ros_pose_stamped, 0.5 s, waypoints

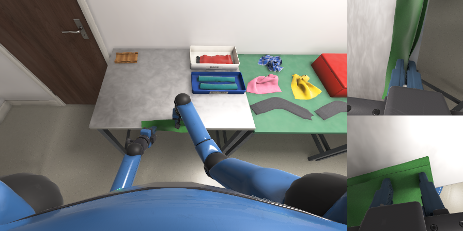R 514 -43 16, 1 -1 -100, -7 -100 1, 44. L 472 113 16, 76 -27 -59, -61 2 -79, 6. Base. Head 0 60. Camera 96 0 830, 50 0 -87, 0 -100 0
right_pose: {position: {x: 0.5143, y: -0.0432, z: 0.0156}, orientation: {x: 0.999, y: -0.037, z: 0.005, w: 0.003}}
right_gripper: {position: 0.0440}
left_pose: {position: {x: 0.4720, y: 0.1129, z: 0.0161}, orientation: {x: -0.580, y: 0.677, z: -0.392, w: 0.225}}
left_gripper: {position: 0.0064}
base: {forward: 0.0000, left: 0.0000, turn_left: 0.000}
head: {pan: -0.001, tilt: 1.050}

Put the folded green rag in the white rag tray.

right_pose: {position: {x: 0.5136, y: -0.0440, z: 0.0126}, orientation: {x: 0.999, y: -0.038, z: 0.003, w: 0.002}}
left_pose: {position: {x: 0.4724, y: 0.1130, z: 0.0158}, orientation: {x: -0.580, y: 0.678, z: -0.392, w: 0.225}}
left_gripper: {position: 0.0000}
base: {forward: 0.0000, left: -0.0002, turn_left: 0.000}
